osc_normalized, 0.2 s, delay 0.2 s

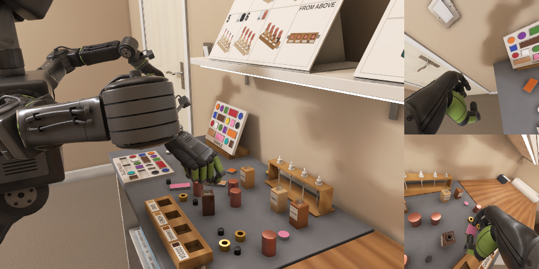R 397 -269 109, 16 6 -99, 52 -85 3, 12, tips 18 29 106, 18 65 107, 6 45 63, -10 42 56, -22 41 51. L 480 377 211, 0 0 -100, -91 -42 0, 17, tips 17 -24 106, 17 -70 107, 6 -43 74, -10 -40 66, -21 -39 60. Base. Camera 126 -876 448, 38 87 -31, 91 -42 -4

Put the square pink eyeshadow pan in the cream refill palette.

[-0.011, 0.283, -0.033, -0.021, 0.003, 0.201, 1.00, 0.000, 0.000, 0.000, 0.000, 0.000, 0.000, 0.000, 0.000, 0.000, 0.000, 0.000, 0.000, 0.000, 0.000, 0.000, 0.001, 0.002, -0.001, 0.000, 0.000, 0.000, 0.63, 0.000, 0.000, 0.000, 0.000, 0.000, 0.000, 0.000, 0.000, 0.000, 0.000, 0.000, 0.000, 0.000, 0.000, 0.000, 0.000, 0.000, 0.000]
